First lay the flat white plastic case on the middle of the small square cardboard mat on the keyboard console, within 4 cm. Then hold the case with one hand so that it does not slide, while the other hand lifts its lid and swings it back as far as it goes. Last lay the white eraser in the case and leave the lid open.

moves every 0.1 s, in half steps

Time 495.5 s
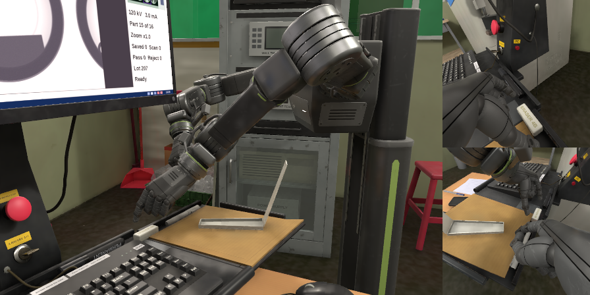C513 R486571483555582485452517414000t528566579i524592602m505534554r492532549l481532546e490527583 L464578441467591526566502575049t513503604i513419606m505464562r492466555l482467550e537494405

L476508501504470499500e451494528
L486504502e465492523
L494500503500490500500
L498498502500496500500
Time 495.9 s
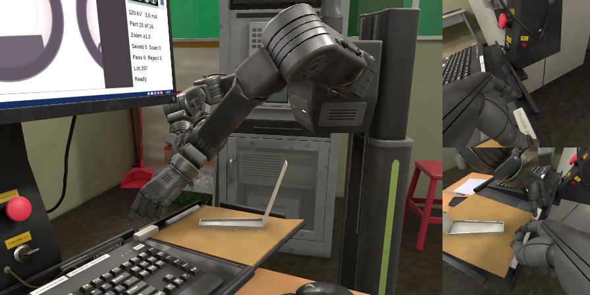C513 R486571483555582485452517414000t528566579i524592602m505534554r492532549l481532546e490527583 L460579441464590524556500583049t513503604i513419606m505464562r492466555l482467550e531493409

hold
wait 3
R502498504
hold
R504498503
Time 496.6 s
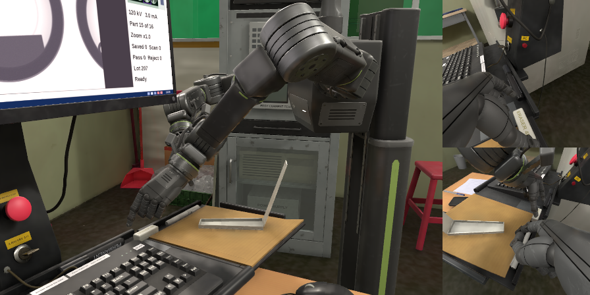C513 R486571483555582485452517414000t528566579i524592602m505534554r492532549l481532546e490527583 L460579441464590524555500583049t513503604i513419606m505464562r492466555l482467550e530493409

hold
R502498504
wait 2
L502512500
L504526498500498500500e478504515
